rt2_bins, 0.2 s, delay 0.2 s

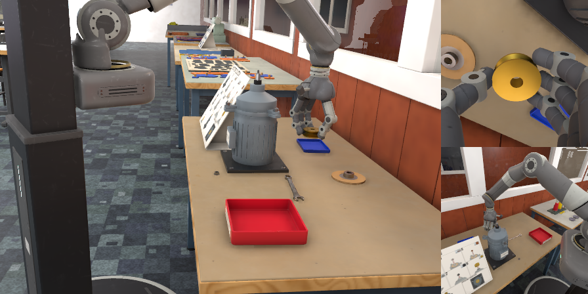R 702 -124 131, -1 0 -100, -7 100 0, 49, tips 0 -35 176, 30 29 177, 0 37 179, -30 28 178. Base. Camera -317 -1035 488, 55 77 -31, 82 -57 4

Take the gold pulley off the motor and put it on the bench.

0 128 128 100 127 128 125 199 128 128 128 128 128 128 128 128 128 128 128 128 128 128 128
